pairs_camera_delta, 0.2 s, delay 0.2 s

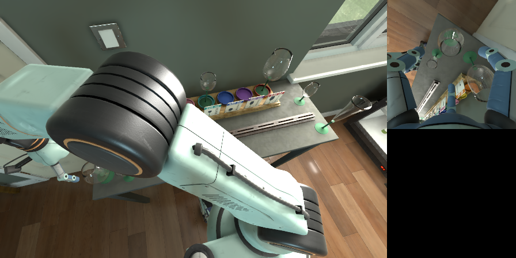R -388 101 518, 1 47 88, -23 -86 46, 113, tips 0 -64 147, 56 32 147, -56 32 146. Base. Head -14 62. Camera 717, 0 -47 -88

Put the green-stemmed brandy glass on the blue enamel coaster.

position x=-5 y=+31 z=+32 rotation rx=-0.2 ry=-0.3 rz=+0.1 grip=+1 thumb thumb_x=+0 thumb_y=-1 thumb_z=+0 index index_x=+0 index_y=+0 index_z=+0 middle middle_x=+0 middle_y=+0 middle_z=+0 | base forward=+0 left=+0 turn_left=+0.0 | head pan=+0.1 tilt=+0.0
